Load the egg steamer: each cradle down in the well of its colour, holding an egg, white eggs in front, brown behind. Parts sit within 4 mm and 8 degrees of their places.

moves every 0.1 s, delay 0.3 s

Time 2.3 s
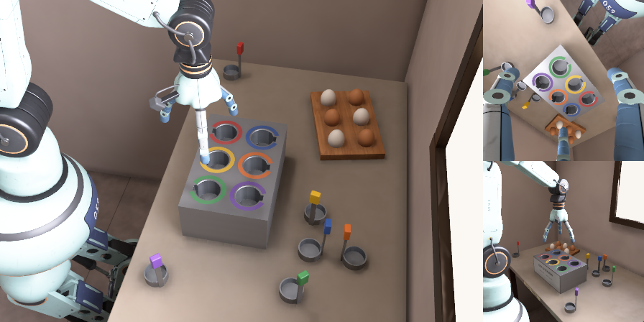C549 R480695444501600499486501599142t500418647i571541647m429541647e400599448

hold
B501501499
B502505496
B505511493
B507517490
B509521486
B512525483
B514529481
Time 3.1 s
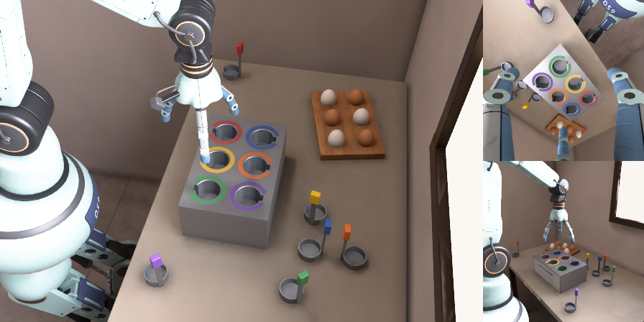C549 R480695444501600500487500599142t500418647i571541647m429541647e401599450

B515532479
B515534477
B516535476
B517535476
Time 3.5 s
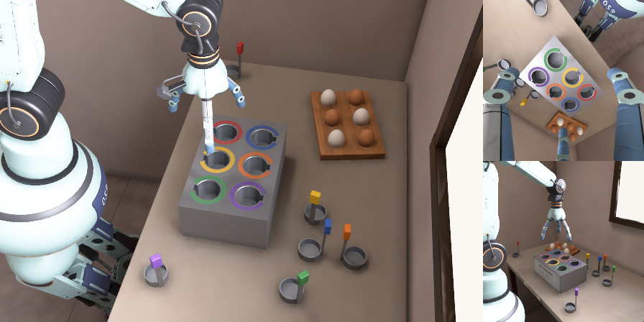C549 R484695451501600500492500600142t500418647i571541647m429541647e404599461

B517536476
B516534477
B515533478
B514531479
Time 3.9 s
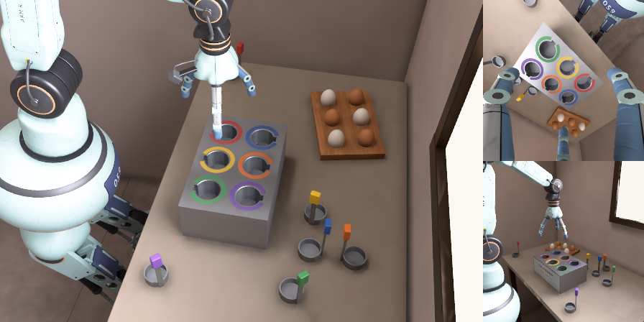C549 R489695461501600500499500600142t500418647i571541647m429541647e411599476

B513527482
B511523485
B508518488
B506513491
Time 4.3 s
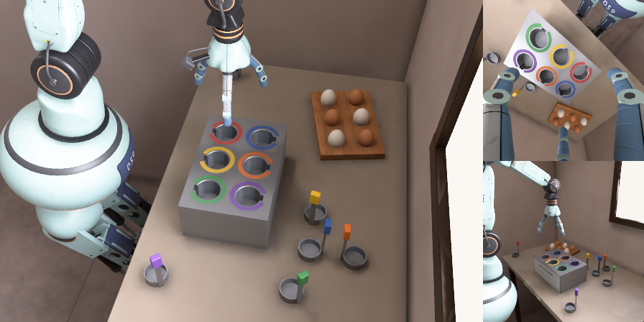C549 R494695470501600499506501600142t500418647i571541647m429541647e417599490

B503508494
hold
hold
hold
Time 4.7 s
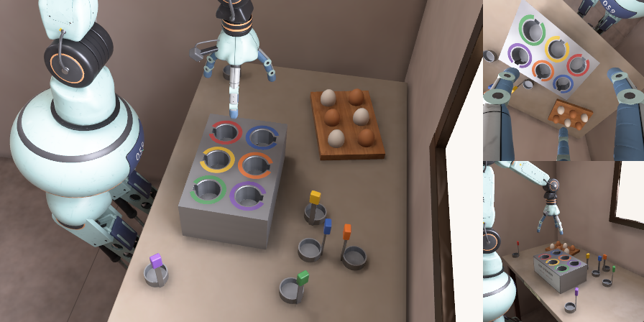C549 R498695475500600499510501600142t500418647i571541647m429541647e422599498

hold
hold
hold
hold
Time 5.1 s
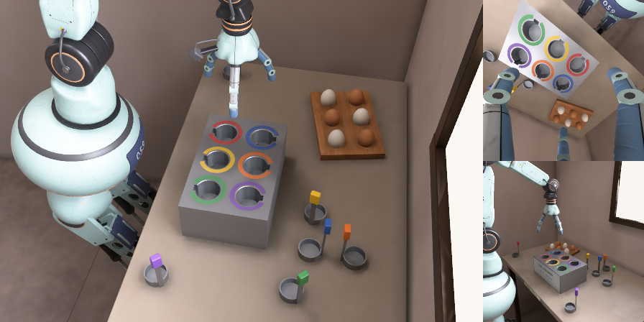C549 R498695475501600499510501599142t500418647i571541647m429541647e422599499

R507504502t500507500i494497500m506497500
R515508506500499500500t500512500i490494500m510494500
R524514509500497500500t500511500i490494500m510494500
R530519511500495500500t500509499i491495499m509495499
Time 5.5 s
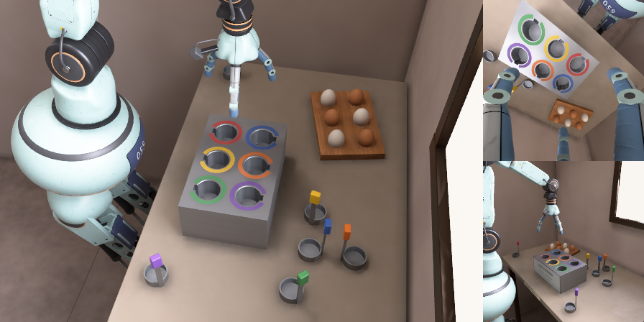C549 R498695475500600499510501599142t500418647i571541647m429541647e422599499

R533521512500492500500t500506500i491495500m509495500
R533521513500490500500t500505500i490495500m510495500
R533522513501488499500t500506500i490494500m510494500
R533522512501485499500t500507500i490494500m510494500
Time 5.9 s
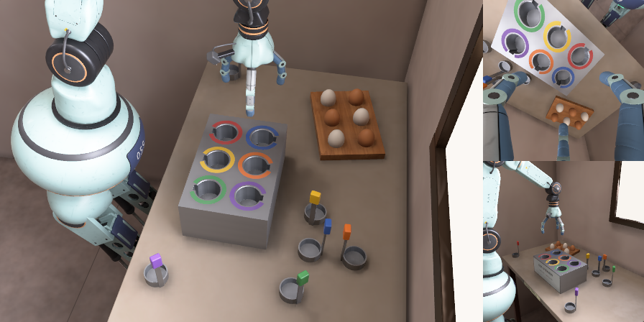C549 R508701479500600499506501600121t500431647i559534647m441534647e432601497

R533521512500483499500t500508500i490494500m510494500
R533522513500481499500t500508500i490494500m510494500
R532522512500480500500t500508500i491495500m509495500
R532523512501481500500t500508500i496497500m504498500
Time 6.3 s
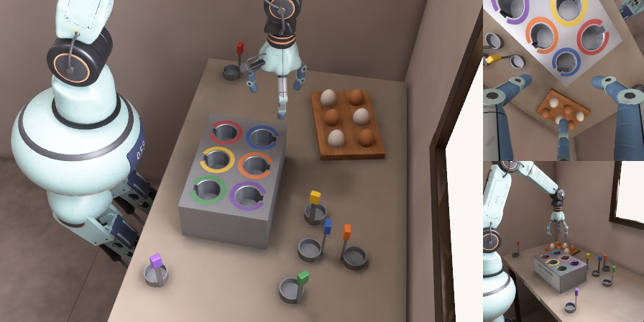C549 R522710484500600500487500599098t500439647i548528647m452528647e447606495

R532524512501483499500t500508500i497498500m503498500
R531524512500485499500i499500500m501499500
R531525512500487499500t500507499i488493497m512493497
R531526511500490499500t500504500i499500500m501500500
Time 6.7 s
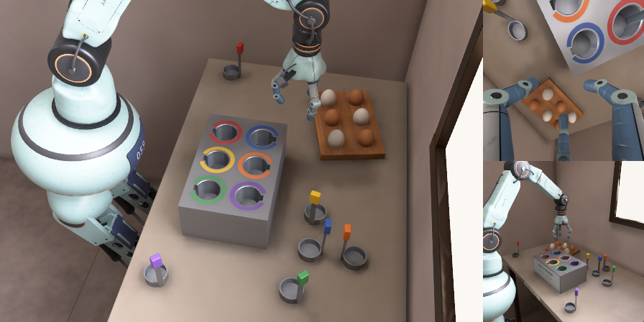C549 R537720490499600500459500591076t500448647i538522647m462522647e462614496

R529527511500493499500t500510499i490494498m510494498
R528528510500495499500t500502500i505503501m495503501
R525529509
R521529508
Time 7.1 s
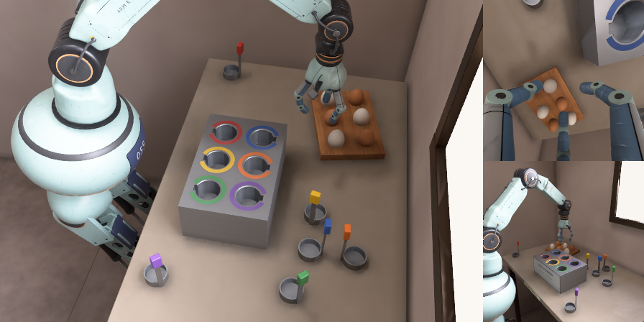C549 R551731495499600500442500582061t500456646i531518646m469518646e476626498

R513523505
R505515502
R501507500
hold
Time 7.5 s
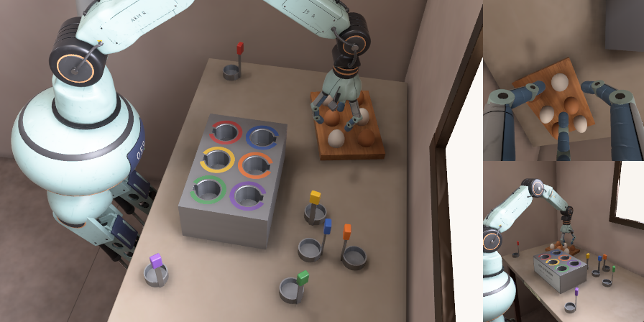C549 R561743499500600500438500579065t500459646i535520646m465520646e486638500

hold
R500500500
R500501500t500504500i496497500m504498500
R500506500
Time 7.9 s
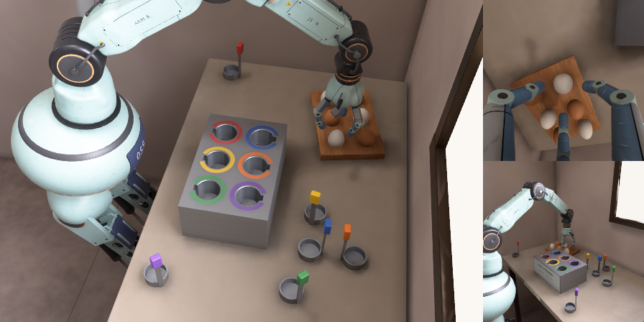C549 R563747500500600500439500579067t500459646i536521647m464521646e488641500

R501513500t500504500i496498500m504498500
R501522500t500504500i496498500m504497500
R501527500t500504500i496498500m504497500
R500523500t500504500i496498500m504497500
R500514500501499500500t500504500i496498500m504498500
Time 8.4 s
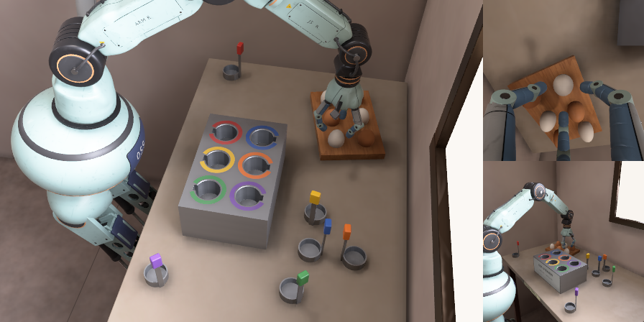C549 R563750500500600500439500579060t500462646i533519647m467519647e489643500

R500507500t500504500i496498500m504498500
R500502500500500500500t500504500i496498500m504498500
Rt500504500i496498500m504498500
Rt500504500i496497500m504498500
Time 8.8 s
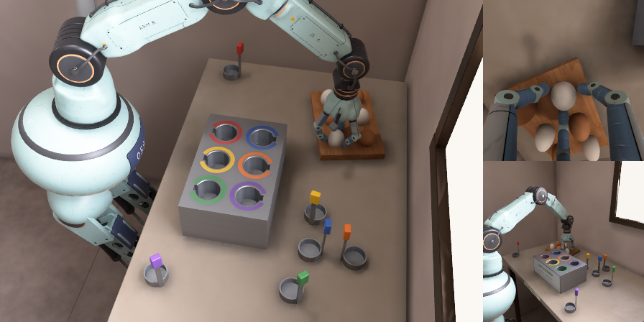C549 R563760500500600500438500579050t500467646i528516647m472516647e492648500

Rt500504500i496497500m504498500
Rt500504500i499499500m504498500
Rt500501500i497498499m503498499
Rt500505498i491495496m508495496
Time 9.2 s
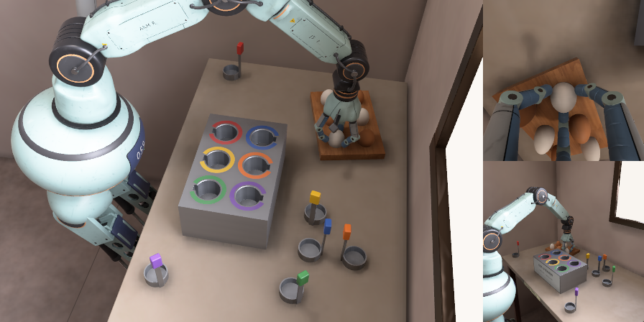C549 R563760500500600500438500579040t500472646i524514647m476514647e492648500

Rt500509496i487493494m512493494
Rt500507497i490495496m509495496
hold
R500500500
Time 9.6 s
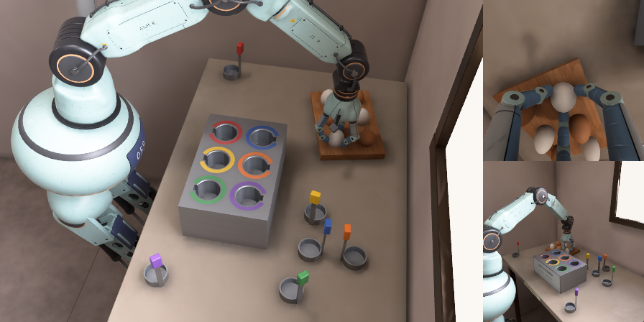C549 R563760500500600500438500579037t500473647i524513647m477513647e492648500

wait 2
R500491500
R499481498
R497470489
R493463477
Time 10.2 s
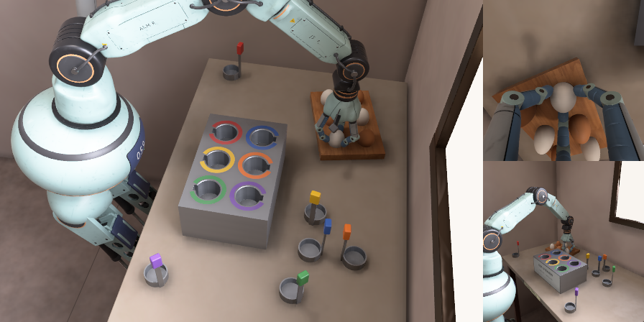C549 R563760500500600500438500579036t500474646i523513646m477512646e492648500

R488461463500501500500t500507497i489495496m510495496
R485464453500502500500t500509497i488494495m512494495
R484468448500502500500t500510497i486493495m513493495
R483471446500502501500i486493494
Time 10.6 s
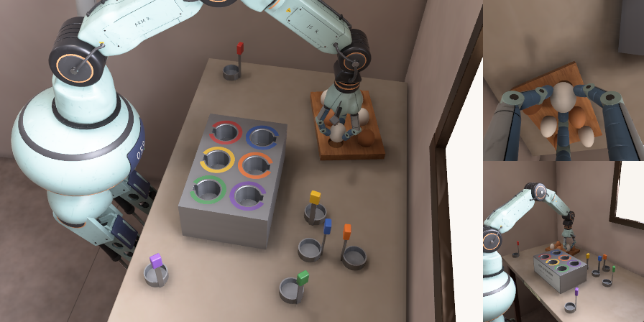C549 R562748495500600500438500579036t500474646i523513646m477512646e488641497

R482475445
R482479445499501500500m514493494
R484485451499501500500
R487490459
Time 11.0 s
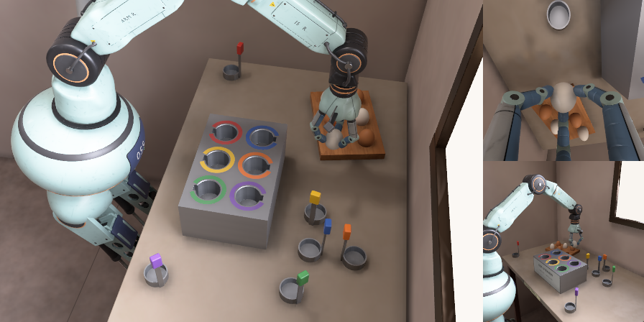C549 R555734473500600501440500580036t500474646i522513646m477513646e480631488

R491497472
R495503484
R498505494
R500504498
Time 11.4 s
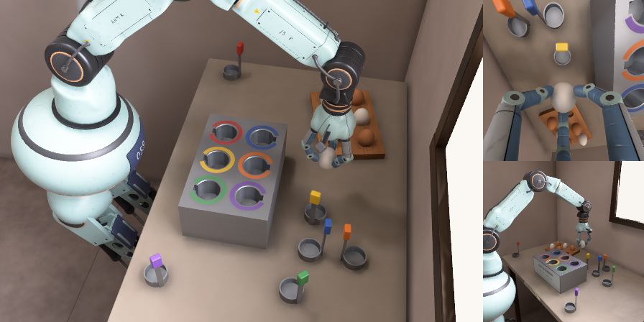C549 R548727452500600500441500581036t500474646i522513646m477513646e475628479

hold
hold
hold
R499508499
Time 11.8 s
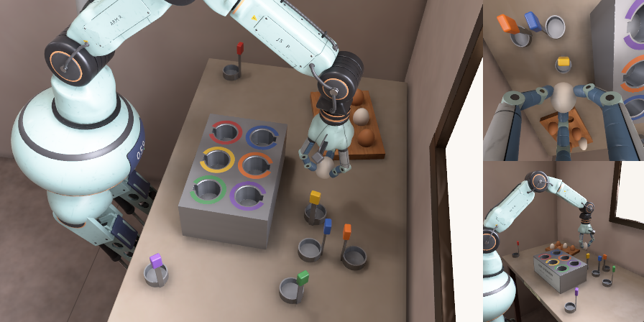C549 R547728447500600500441500581036t500474646i522513646m477513646e475628477

R499518498
R497530496
R496539494
R496540493
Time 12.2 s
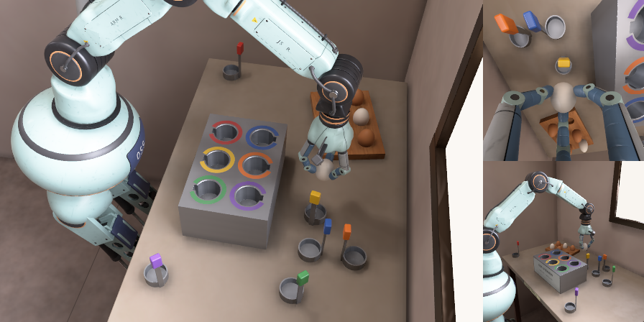C549 R546731447500600500441500581036t500474646i522513646m477513646e475629477

R497538493
R497533495
R498529498
R499522499
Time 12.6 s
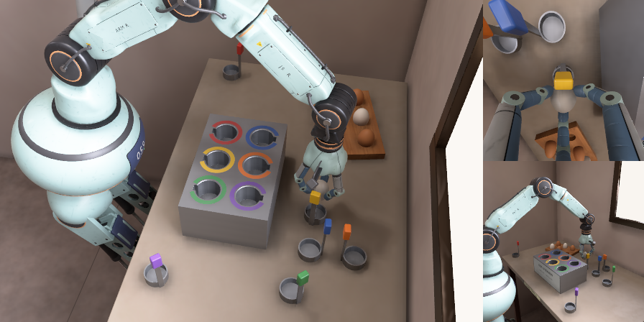C549 R545747444500600500441500581036t500474646i522513646m477513646e479635474

R500517500
R500512500
R500506500
R500502500t500509496m514494494
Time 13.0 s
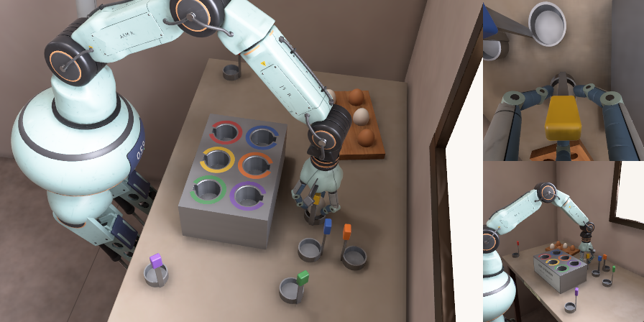C549 R544759443500600500441500581036t500474646i522513646m477513646e483641472

hold
hold
R500501500t500505499i493496498m507497498
Rt500500501i499500500m500499500
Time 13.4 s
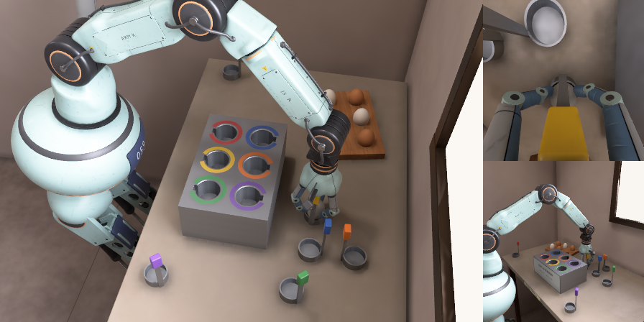C549 R545761443500600500441500581036t500474646i522513646m478513646e484643471

Rt500498500i502501500m498501500
Rt500497500i502502500m497501500
hold
Ri501501500m499501500
R500496500m499501500
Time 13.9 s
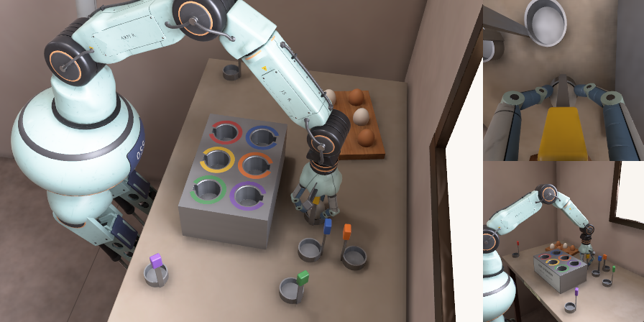C549 R545761443500600500441500581039t500473646i524514647m476513646e484643471

R500490500t500499500i501500500
R500481499
R500470498
R498465495
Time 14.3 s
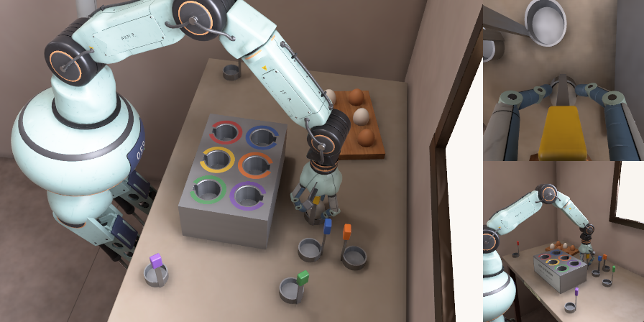C549 R545760443500600500441500581043t500471646i525515647m474514647e484643471

R496466490
R496474488
R496484490
R497493494
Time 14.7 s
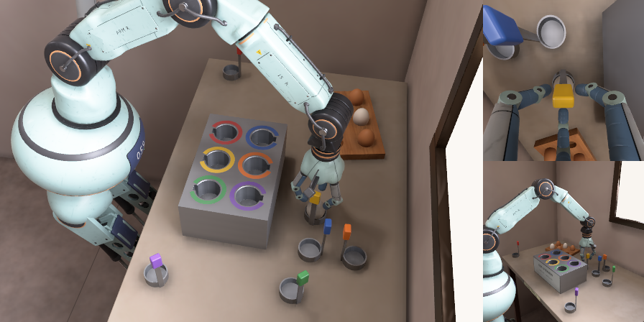C549 R544748442500600500441500581044t500470646i526515647m474515647e480637472

hold
hold
R500500500
hold
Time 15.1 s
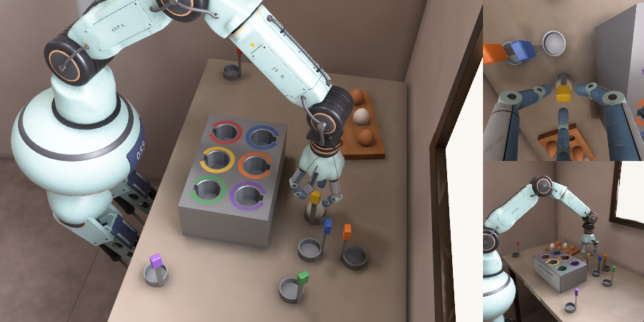C549 R542741438500600500441500581044t500470646i526515647m474515647e477633472

R500500500500500499500t500505500i496498500m504498500
hold
R501499500501500500500i496498500m504498500
Rt500505500i496497500m504498500
R500500499i496497500m504498500
Rt500504500i496497500m504498500
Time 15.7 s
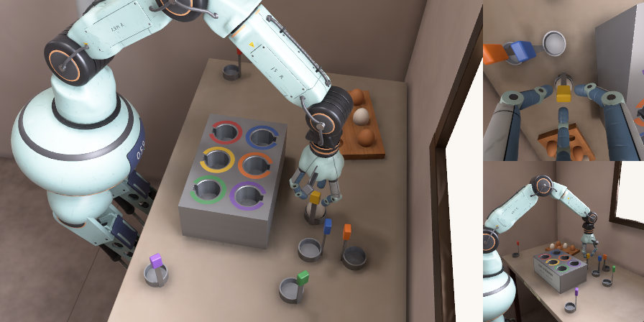C549 R542741438501600500441501581038t500474646i524514647m476514647e477633471

Rt500505500i495498500m504498500
Ri495498500m504498500
Rt500499500i499500500m504497500
Rm504497500
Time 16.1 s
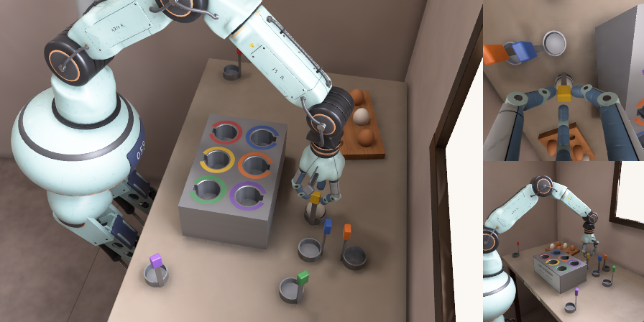C549 R543741438500600501441500581029t500478646i520511647m480512647e477633471

Rt500499500m504497500
Ri500499499m505498500
Rm505498500
Rm505498500
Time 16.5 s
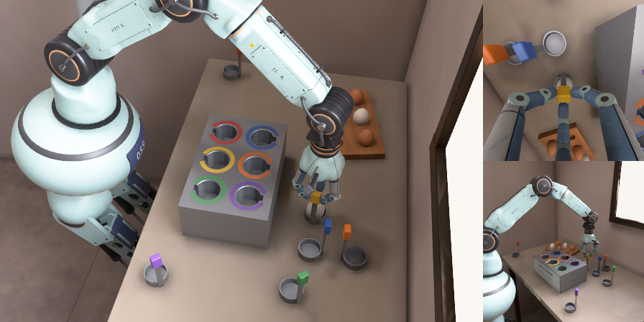C549 R542741438500600501441500581024t500479647i518511647m485509647e477633471

Rm505497500
Rm505497500
Rm505497500
Rt500505498i496497498m504497497
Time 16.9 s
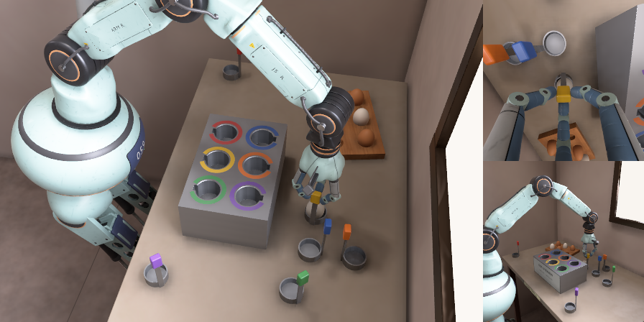C549 R542741438500600501441500581021t500479647i518511647m489506647e477633471

Rt500510496i489494495m509494493
Rt500513494i485491492m512493490
Rt500511495
hold
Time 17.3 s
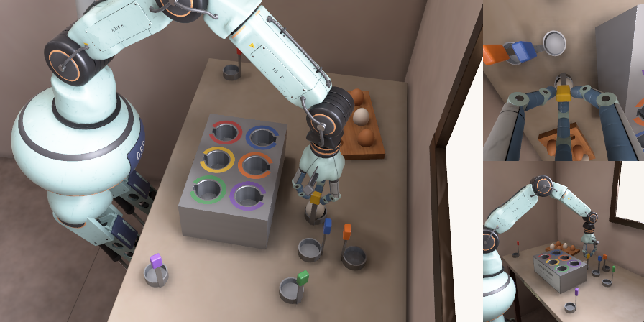C549 R543741438500600501441500581016t500479647i518510646m495503647e477633471

hold
Rt500511495i487490493m512494492
Ri486490492
hold
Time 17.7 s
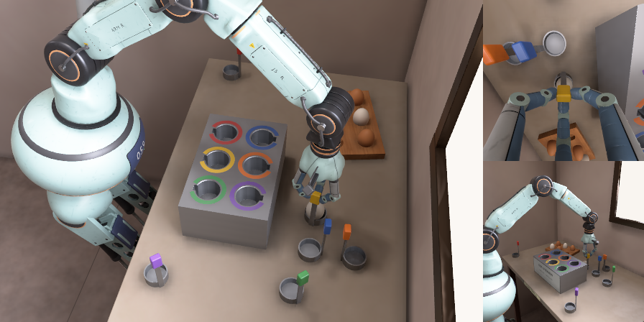C549 R543741438500600501441500581012t500481646i516510646m496502645e477633471

Rt500512495
R500495500i485489491m513493491
R500488500500501500500t500513494
R498474501500503500500i484488491
R495457503500507500500m514493491
R487447506500514500500t500514493i482487489m515492489
